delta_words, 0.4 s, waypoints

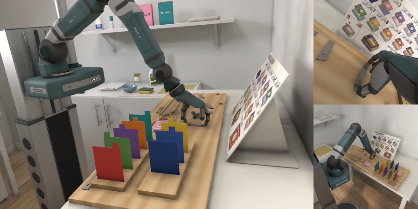R 121 385 907, 3 99 10, 91 2 -41, 45, tips 14 6 121, 15 88 122, 6 43 74. Base. Camera 414, -3 31 95, 100 9 0

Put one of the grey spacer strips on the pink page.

R right 1 down 7 tipaway 0 close 17t501506491i500495492m500500500
